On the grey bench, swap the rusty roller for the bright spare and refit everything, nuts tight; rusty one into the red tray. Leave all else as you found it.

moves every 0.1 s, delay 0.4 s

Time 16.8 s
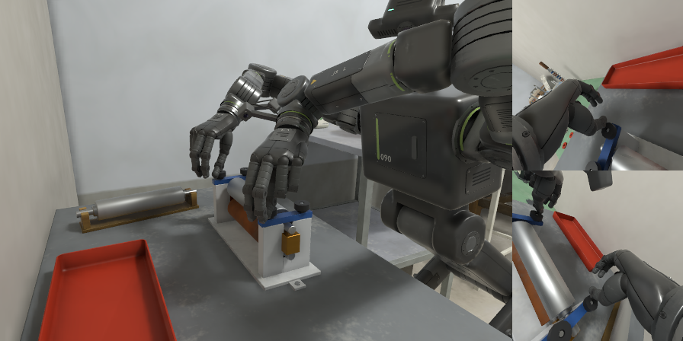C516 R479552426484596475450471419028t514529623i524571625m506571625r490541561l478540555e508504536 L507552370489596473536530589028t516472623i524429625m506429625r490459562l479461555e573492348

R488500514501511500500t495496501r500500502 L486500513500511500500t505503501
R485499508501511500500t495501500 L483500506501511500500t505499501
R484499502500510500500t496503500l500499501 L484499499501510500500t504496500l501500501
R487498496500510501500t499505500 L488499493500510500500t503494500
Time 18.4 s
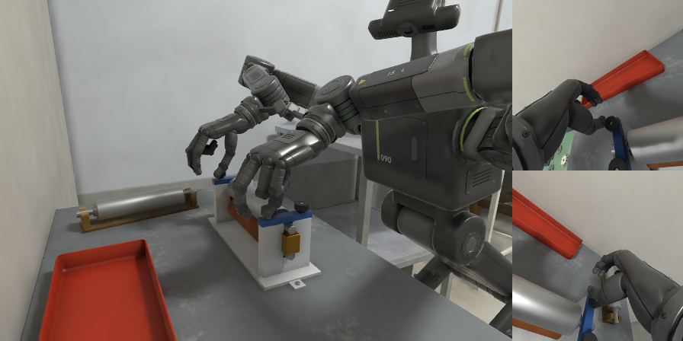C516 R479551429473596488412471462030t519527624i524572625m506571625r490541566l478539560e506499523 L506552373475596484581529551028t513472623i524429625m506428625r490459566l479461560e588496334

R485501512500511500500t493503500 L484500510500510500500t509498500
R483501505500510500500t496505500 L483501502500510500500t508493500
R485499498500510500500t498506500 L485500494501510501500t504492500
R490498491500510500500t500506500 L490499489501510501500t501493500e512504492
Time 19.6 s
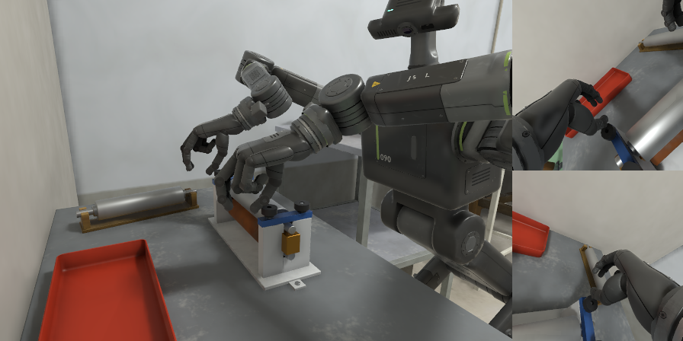C516 R474551434471596501405471504027t512530623i524572625m506571625r490541566l478539560e504497510 L500551377471596496595529512028t518471623i524429625m506428625r490459566l479461560e596501329

R505500519500510500500t495494501e509482498 L502499520500510500500
R498501520500511499500t494498500e508485500 L496500520500511500500t506501501
R492501517500511499500t495502500e505491499 L490501516500511500500t506497501
R488501511500510500500t498505499 L486501508500510500500t504494500
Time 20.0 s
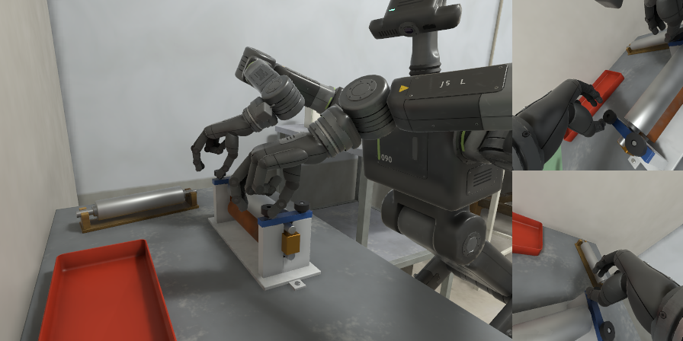C516 R480551433471596505406470518034t520523624i524572625m506571625r490541566l478539560e505495502 L506552377470596500596530497034t510477624i524429625m506428625r490459566l479461560e603503325

R486500506500510500500t500505500 L485500502500510500500t501494500
R488499499500510500500t502505500e502498486 L487499496500510500500t499496500
R490498494501511500500t504504500e506492479 L491499491500510500500t497497500
R495498488500511500500t505502500e506494473 L496499487500510500500t495499500
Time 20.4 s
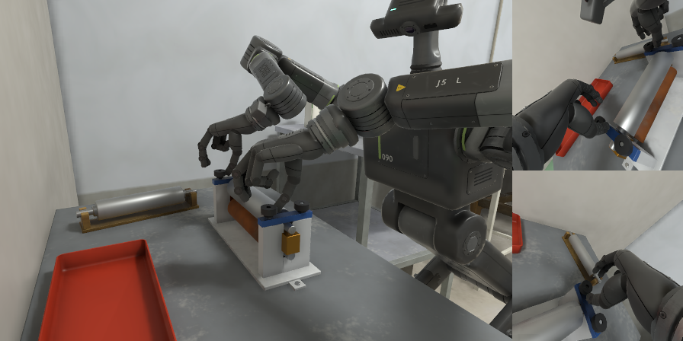C516 R480551441473596509410471532041t513516625i524572625m506571625r490541566l478539560e508489503 L505551384471596504594529483041t517484625i524429625m506428625r490459566l479461560e601503326

R500498486500510501500t505499500e504499473 L502500485500510500500
R507499487500510500500t504496501e506497474 L508500488500511500500t495504500
R513500490500510500500t502495501e509494474 L513500492501511500500t497507500
R517499496500511500500t500493501e509494479 L517499498501511500500t499508500
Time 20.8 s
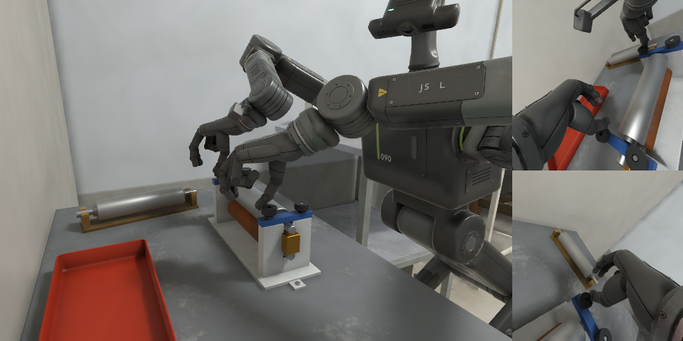C516 R475552442475596514415471545033t511524624i524572625m506571625r490541566l478539560e509488498 L500551384472596508591529469032t519475625i524429625m506428625r490459566l479461560e599503327

R518499502500510500500t497494501 L517499504500510500500t502507500
R515499509500510500500t496495500 L514499511499510500500
R512499515500510500500t494498500 L510499517500510500500t504502500
R506500518500511500500t494501500 L504499519500510500500t505499501
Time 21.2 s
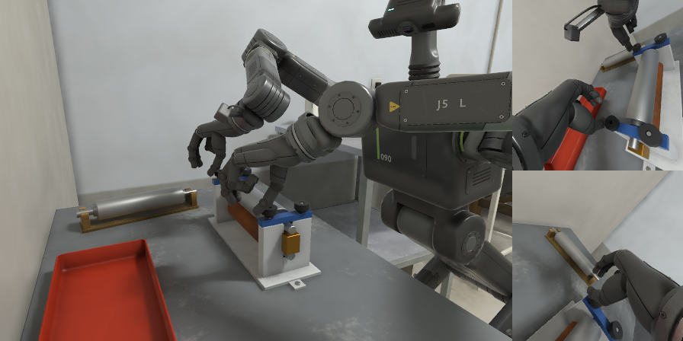C516 R475551437477596517422471555030t518527624i524572625m506571625r490541566l478539560e511486488 L501552380474596512586529458029t513473624i524429625m506428625r490459566l479461560e603506325

R500500519500511500500t496504500 L498499518500511500500t504496500
R494500516500511500500t499505500 L491499514500511500500t502494500
R490500512500510500500t501505499 L488500510500510500500t499494500
R487499506501508500500t502504499 L486500503500508500500t498495500
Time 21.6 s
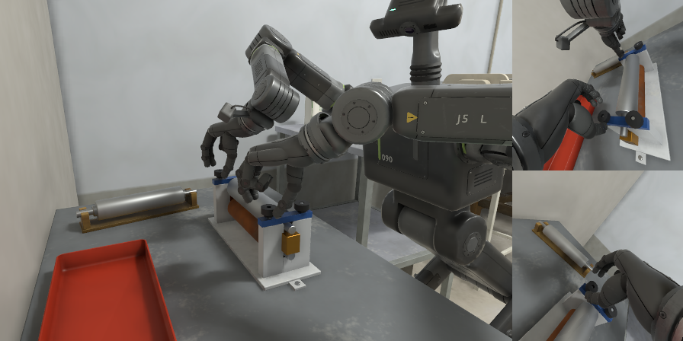C516 R482551437479596520431471566040t518517625i524572625m506571625r490541566l478539560e513485485 L507551381475596516579529446040t511483624i524429625m506428625r490459566l479461560e605510323

R486499500500506500500t504503500 L486500497499506500500t497497500e486503504
R488500494497503498500 L489500491497503497500t495500500
R493501489493501496500t504498501 L494501487494501495500
R504501480490500493500t503495501 L506502480492500492500t496505500
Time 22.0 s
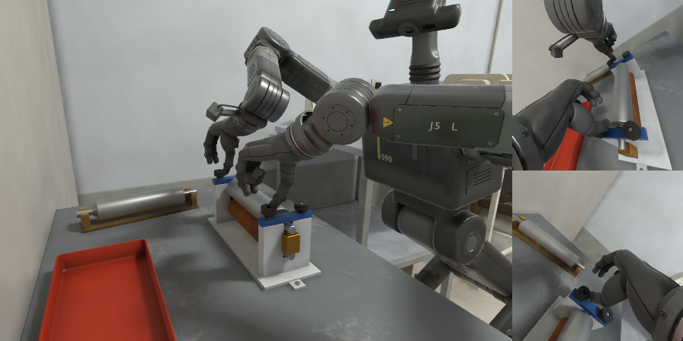C516 R481551444482596523443471577036t511521624i524572625m506571625r490541566l478539560e512486486 L506551388479596520569529434036t519479624i524429625m506428625r490459566l479461560e599513324

R514502475488500492500t502494501 L518502477489500490500t498507501
R521503482487500491500t499491501 L523503486488500489500t501509501
R520502497487500492500t497493500e498496517 L519501500489500490500t503507501
R511500506491500495500t498498500e500493516 L510500507492500493500t502502500
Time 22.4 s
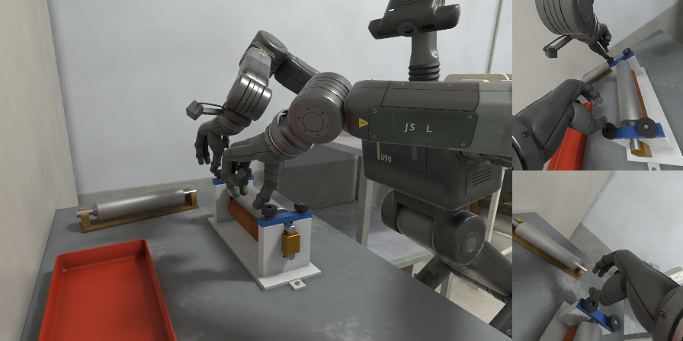C516 R476552442487597520447476581029t515528624i524572625m506571625r490541566l478539560e511488485 L501552386483597518566524429028t515472624i524429625m506428625r490459566l479461560e594513326

Rt498501500 Lt502499500
R500500501 Lt501498500
hold
hold
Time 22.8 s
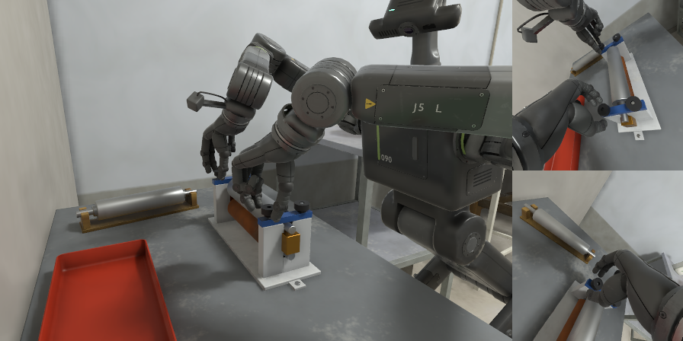C516 R482553434497600506445493584035t517522625i524572625m506571625r490541566l478539560e510489488 L508553379495600505568507427035t513479624i524429625m506428625r490459566l479461560e595508327

hold
hold
L501498502
hold
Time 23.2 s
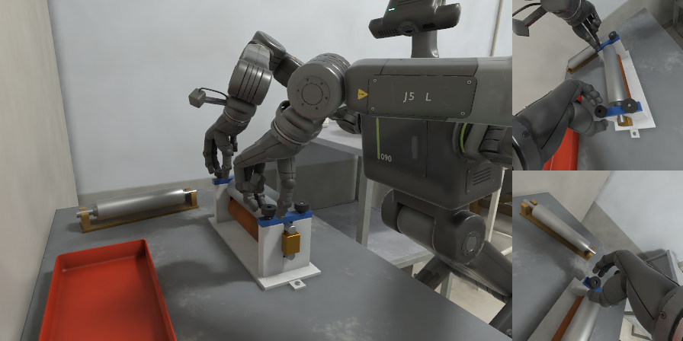C516 R483553435500600500445500584035t515522624i524572625m506571625r490541566l478539560e510488489 L509553380500600500568500426035t515478624i524429625m506428625r490459566l479461560e594507328

hold
hold
R501500501500499499500t500506500i500494500m500495500 L500499501500499500500t500494500i500504500m500505500
Rt500511500i500490500e503496499 Lt500490500i500510500m500510500
Rt500505500i500495500m500495500 Lt500496499i500501500m500501500
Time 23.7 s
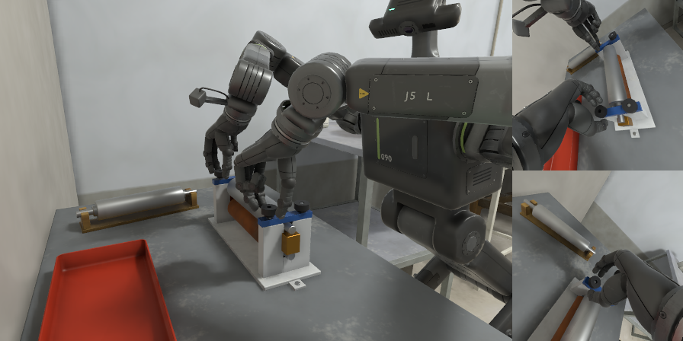C516 R484553435500600500445499584035t515522624i524572625m506571625r490541566l478539560e510488489 L509553380500600500568500426035t515478624i524429625m506428625r490459566l479461560e594507328

R500498501499497500500i500495500m500495500e505492500 L501498502500497500500t500499500i500500501m500501500e501494501
R500499502500483500500t500499500i500499500m500495500e503492510 L501498502500483500500t500501500i500499500m500504500e508482503
R500498502500468500500t501506498i499497499m500499499 L501498502500468500500t500496499i500504499m500504499
R501498502500459500500t501511497i499496498m500498498r500500498l501501498 L501498502500459500500t501491498i499506499m500504499r500500498l500500498
R501498502499458500500t501514496i499495498m500498498r500500497 L501498502500458500500t501487497i499506499m500504498r500500497e505466514
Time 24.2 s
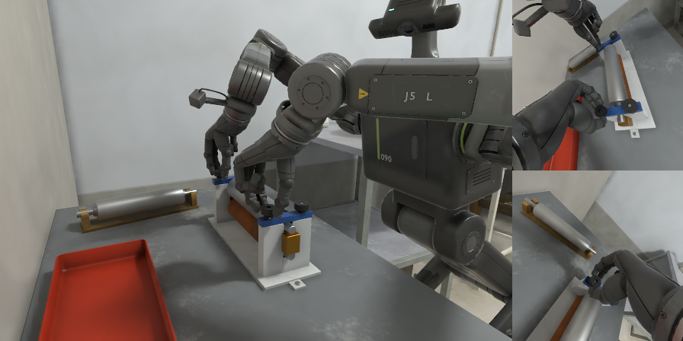C516 R484553435500600500444500583023t515528625i524565626m506567625r490541566l478539560e511486489 L509553380500600500568500427023t515472625i524435625m506435625r490459566l479461560e594507328

R500498501499458500500t501512497i499494498m500496498l501501497 L500498502500458500500t501489498l501500497
R500499501500456500500r500500497 L500498502500456500500i499506498m500505498r500500497e489480515
R500499502500452500500r500500497l500500498 L500498502500452500500r500500497l501499498e478495512
R500499501499450500500l500500498 L500498501501448500500l500500498
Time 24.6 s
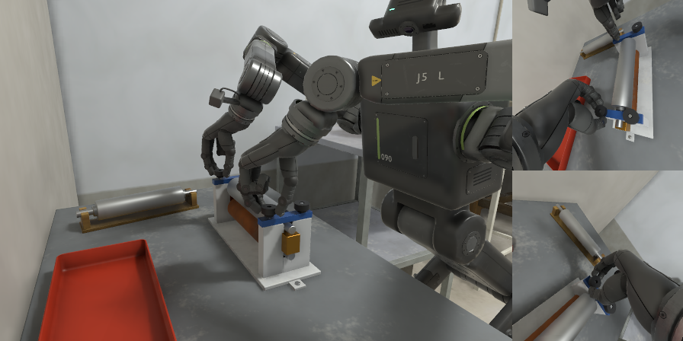C516 R483553435501600501422500563022t515528624i524564625m506565625r490541566l478539560e511484497 L509553380500600500587500450022t515472624i524435625m506436625r490459566l479461559e598498329

R500499501499447500500r500500497l500500498 L500499501500446500500r500500497l500500498
R500498502499446500500 L500498502500445500500
R500498502499449500500r500501497l500501498 L500498502500448500500t501489497r500499497l500499498e464485538
R500498501499453500500 L500498501500452499500
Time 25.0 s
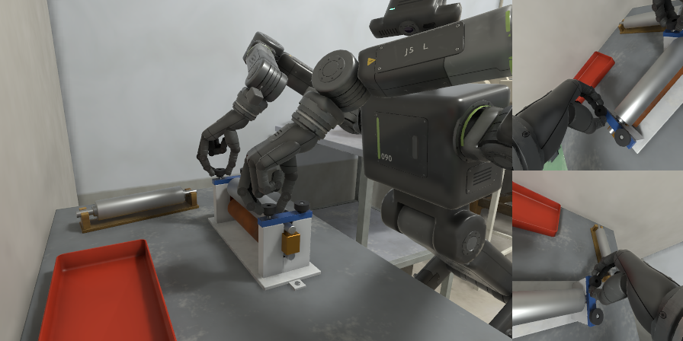C516 R484553435501600501400501497020t515529624i524564625m506565624r490541562l479540556e510486513 L509553380500600500598500517020t515471624i523436625m506436625r490459562l479460556e594489335

R500498500499464500500 L501498501500463499500
R500498500499482500500t500510498r500501498l500501498 L501499501500481499500t502489497i500505499r499499498l500499498
R500499500500495500500
hold
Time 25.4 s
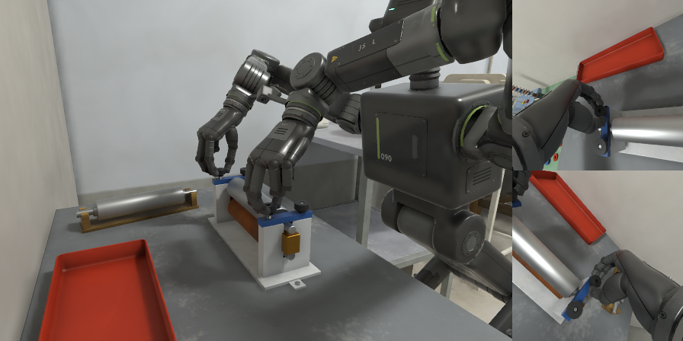C516 R484553436500600501428501431020t515529624i524564625m506565624r490541559l479540554e509497531 L509552380499600500560500580020t514471624i523436625m506436624r490459559l479460554e581483348

hold
R500495500 L501496501
R500491501 L501491500
R500486504500502500500 L499486497500502500500
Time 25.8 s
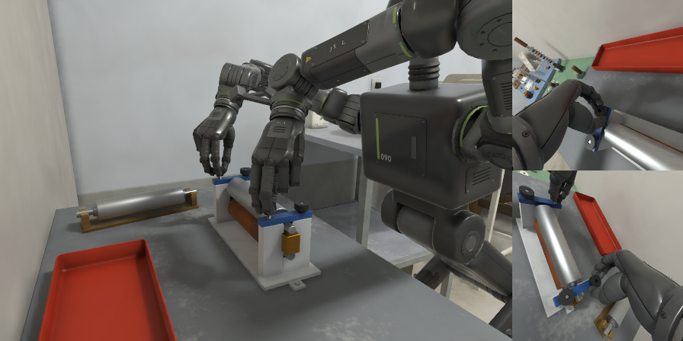C516 R484552436499600500454500411021t515529624i524564625m506565624r490542557l478541552e509502535 L509552380500600500531501595020t514471624i524436625m506436624r490458557l478459552e575481355

R500487509500504500500 L497487491500505500500
R498496521500507500500 L491497477500510500500e511504486
R495510533500509500500e511507527 L486510464501514501500e512513478
R493525541500511500500e513514533 L482523457501516501500e510522473
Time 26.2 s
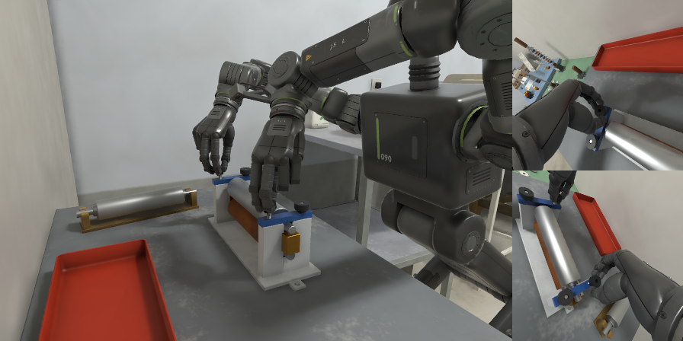C516 R483551436500600500454500411021t515529624i524564625m507565624r490542556l478542551e509501535 L509551380500600500531500595020t515471624i524436625m506436624r490458556l478459551e575481355

R494535541500511500500 L482533457501516501500e507527473
R496545533500511500500 L485543463500517501500e504530476
R497550524500511500500 L489550472500517501500e503530479
R499547513500510500500 L494549483500515501500
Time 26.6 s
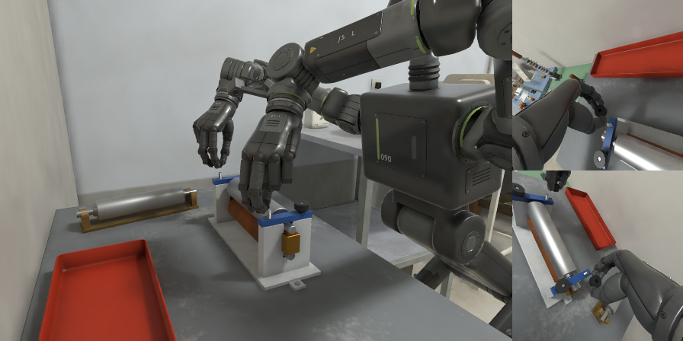C516 R482550444500600500446500416020t514529624i524564625m506565624r490542556l478542551e512502541 L505550372500600500543500590020t515471624i524436625m506436624r490458556l478459551e579483350

R500538506500508500500 L497542492501512501500e500528486
R501527502500505500500 L500531497501508501500e500526488
R501516500 L501519499500504501500e499520492
R501510500500501501500 L501511500
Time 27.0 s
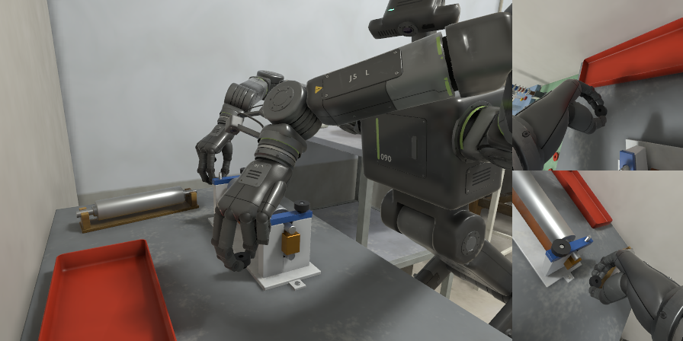C516 R480565457500600500435499424020t514529624i524564625m506565624r490542556l478542551e516511552 L499563358500600501561499579020t515471624i524436625m506436624r490458556l478459551e582494340

R501508501 L501509500
R501504500t502511497r499501500
hold
Lt502490497i499506498m500504499r500499500
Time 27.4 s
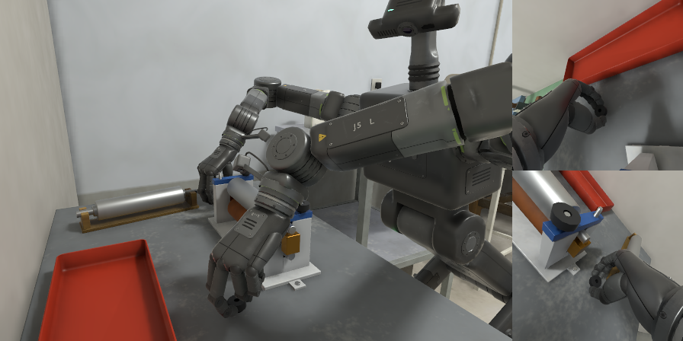C516 R479580459500600499428499430020t514529624i524564625m507565624r490542556l478542551e515515552 L497580355499600502572499569020t515471624i524436625m506436624r490458556l478459551e582504335

hold
hold
Lt501493499i499504499m500502500
L501500500
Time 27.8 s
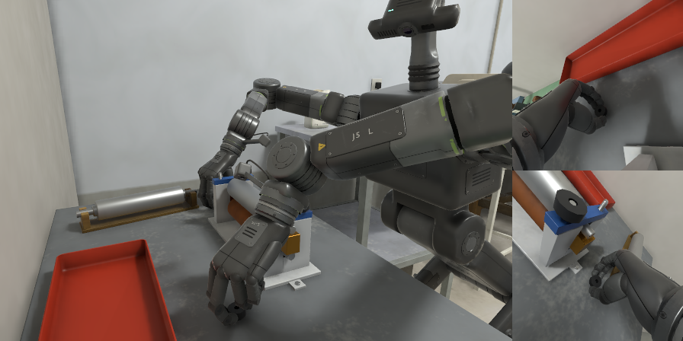C516 R479583459499600499428499431020t514530624i524564625m507565624r490543556l478542551e515516552 L497582355499600502572500569020t515471624i524436625m506436625r490458556l478459551e581506335

R501499499 L501500499
hold
hold
hold
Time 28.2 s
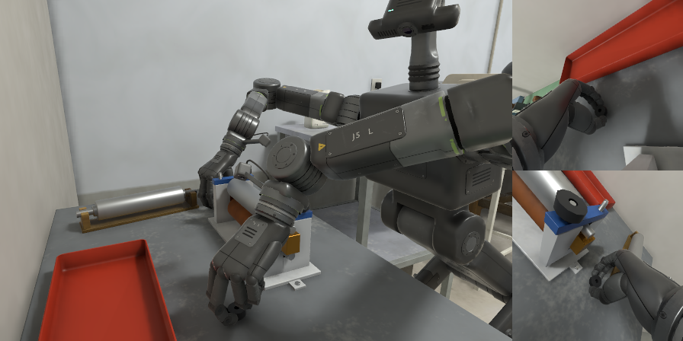C516 R479583459499600500428499431020t514530624i524564625m507565624r489543556l478542551e515516552 L497582355499600502572499569020t515471624i524436625m507436625r490457556l478459551e581506335

Rt501505499i500497500m500498500 Lt500496499i500502499m500501499
Rt499500500i500499500m500499500 Lt500501500i500501500m500501500
Rt500499500i500501500m500501500 Li500499500m500499500
R501498500t500498500i500502500m500502500 L501499500t500502500i500498500m500498500
R501493500t500498500i500503500m500503500 L501493500t500502500i500497500m500497500
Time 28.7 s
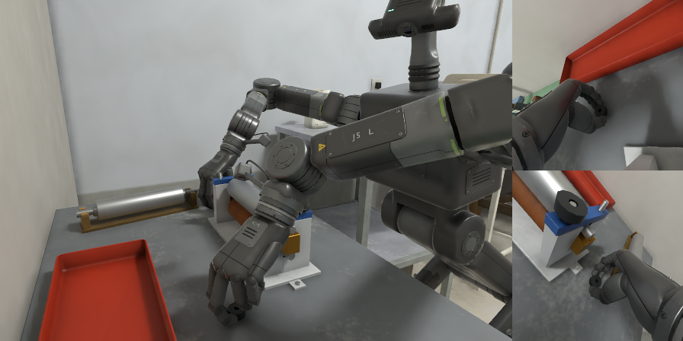C516 R479583459499600500428499431020t515530624i524564625m507565624r489543556l478542551e514516551 L497582354499600502572500569021t515471625i524436625m507436625r490457556l478459551e581506335

R501486500500501500500t500497500i500503500m500503500 L501486500500501500500t500503500i500497500m500497500
R501477500500507500500t501494500i500505500m500505500r500499502l501498502 L501475500500507500500t500506500i500494500m500493500r500501502l500500502
R501471500500514500500r500498506l501497503 L502467500500514500500r500502506l500501503
R502466499500521500500i500503500r500500505l500499504e498481490 L503460501500522501500t500503500l501502506e523486493
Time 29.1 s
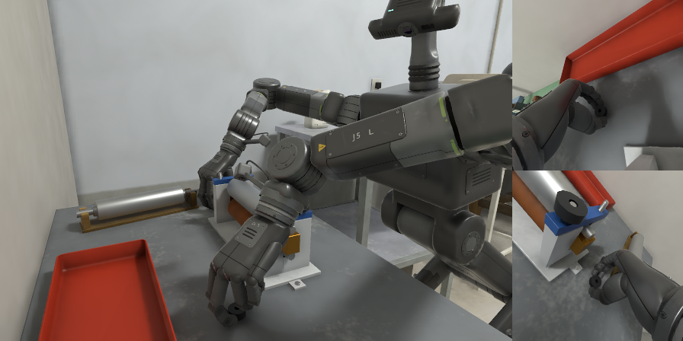C516 R479583459499600500428499431023t514528624i524565625m507566625r489543556l478542551e514516551 L497582354499600502572499569023t515473625i524435625m507436625r490457556l478459551e581506334

R502464499500526500500i500502500r500499503l500499503 L505458503500527501500r500501503
R503463498500529500500r500500502 L507460507499529500500r500500502l500500503
R504466497501529500500r500500502l501500502 L510465511499529500500r500500502l500500502
R506468494501529500500r500500502l501500502 L513468515500530500500l500500502
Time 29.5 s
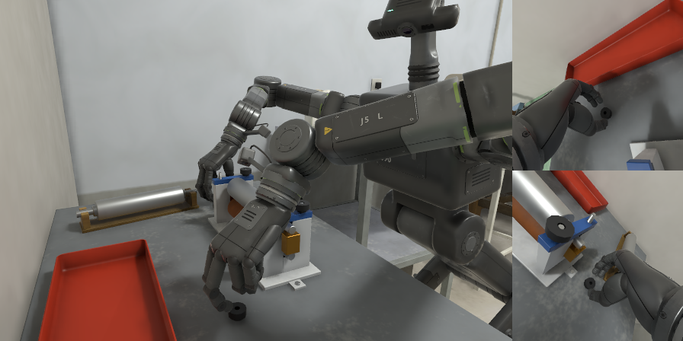C516 R479577459500600500423499436032t515523624i524570625m507571625r490542557l478540552e515513551 L497576354500600502576499565033t515477625i524430625m507430625r490458557l478459552e585503333

R509470492500530500500r500500502 L516472519500530500500r500500502
R513473489500530500500r500500502l500500502e495470462 L520477523499530500500r500500502e514501495
R516477486500529500500r500500502e496470457 L523482528499530500500r500500502e513502496
R520482483500529500500l500500502 L526487532500530500500e511505495
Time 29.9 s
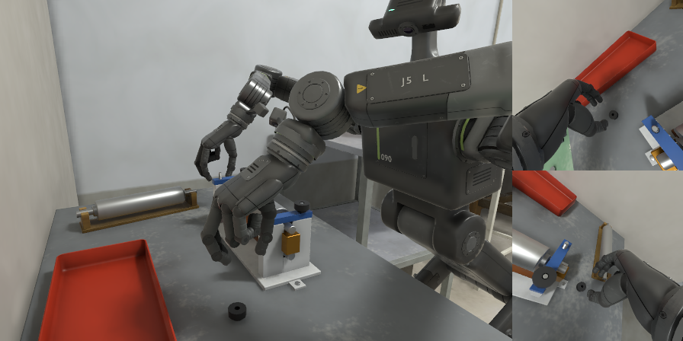C516 R480561459500600500404500472037t515521624i524572625m507572625r490541562l478539556e513504545 L500558357500600501596500528037t515479625i524427625m507427625r490459563l478460557e595499330

R523487480500529500500r500499501 L528491535500529500500e508505496
R525491478500530499500e501479446 L529494535500530500500
R524494479500529499500e509474448 L527496534500529500500
R520500483500527499500e515474453 L524502529500527500500
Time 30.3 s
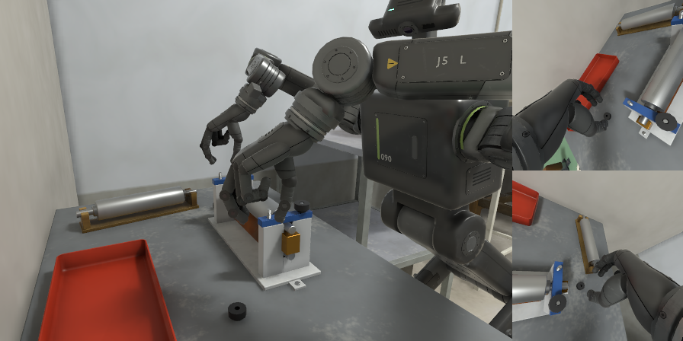C516 R484551455500600500400500509037t515521624i524572625m507572625r490541565l478539558e511493530 L506550365500600500600500491037t515479625i524427625m507427625r490460565l478461559e602500327

R515505487500525500500e513481461 L520506525500525500500
R509511493500518500500e504495474 L512511515500518499500
R503514498500510500500e498504485 L505514508500511499500
R500515501500504500500 L501516504500505500500
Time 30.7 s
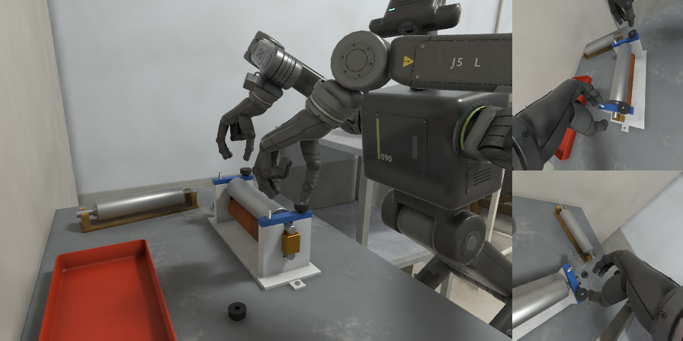C516 R494546446500600500415500552037t515521624i524572625m507572625r490540566l478539560e512483510 L518546380500600500585500447037t515479625i524427625m507427625r490460566l478460559e605502326

R501513501 L501513503
R501507501 L501506501
L501502500
R500500502
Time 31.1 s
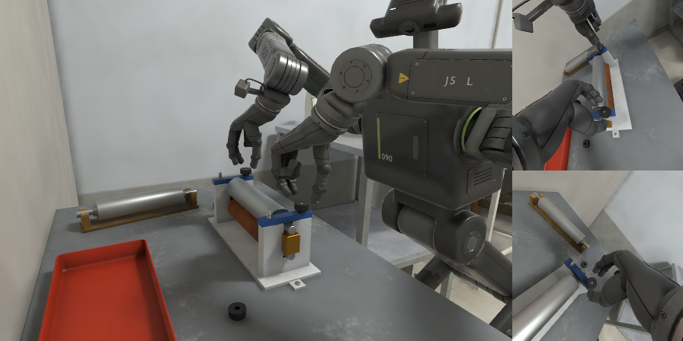C516 R498549442500600500431500572037t515521624i524572625m507572625r490540566l478539560e515479498 L524549386500600500569500428037t515479625i524427625m507427625r490460566l478460559e603505325

hold
hold
hold
R501499501
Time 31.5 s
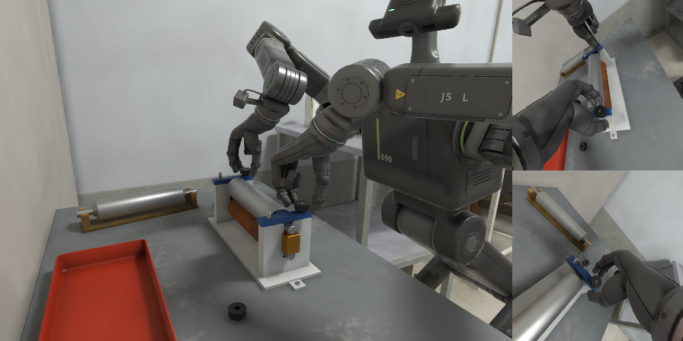C516 R498554442500600500432500574037t515521624i524572625m507572625r490540566l478539560e513481497 L524554386500600500567501426037t515479625i524427625m507427625r490460566l478460559e603508324

hold
L501499502
R501499502
hold
L500499502
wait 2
Rt500506500i500494500m500495500 Lt500493500i500505500m500506500
Rt500512500i500488500m500489500 L501499501499499499500t500488500i500510500m500511500
